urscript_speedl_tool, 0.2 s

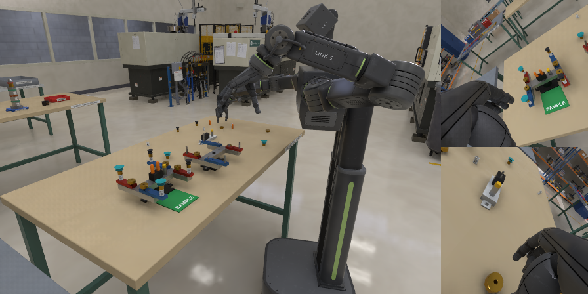R 10 465 1693, 0 100 0, -79 0 -62, 35, tips 13 7 104, 13 72 106, 5 37 62, -8 33 56, -18 32 50. L 52 171 737, 0 100 0, 98 0 -20, 81, tips 13 10 103, 18 -89 104, 3 -89 105, -11 -90 102, -24 -88 86. Base. Camera 521, 0 36 93, 100 0 0

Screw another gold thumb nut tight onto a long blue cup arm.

speedl(in_tool([-0.004, 0.003, 0.022, 0.00, 0.00, 0.00]), a=5) # right
rq_move(150) # right
set_thumb([0.000, 0.013, 0.000]) # right
set_index([0.000, -0.008, 0.000]) # right
set_middle([0.000, 0.000, 0.000]) # right
set_ring([0.000, 0.000, 0.000]) # right
set_little([0.000, 0.000, 0.000]) # right
speedl(in_tool([0.000, 0.000, 0.000, 0.00, 0.00, 0.00]), a=5) # left
rq_move(0) # left
set_thumb([0.000, 0.000, 0.000]) # left
set_index([0.000, 0.000, 0.000]) # left
set_middle([0.000, 0.000, 0.000]) # left
set_ring([0.000, 0.000, 0.000]) # left
set_little([0.000, 0.000, 0.000]) # left
set_base([0.000, 0.000, 0.00])
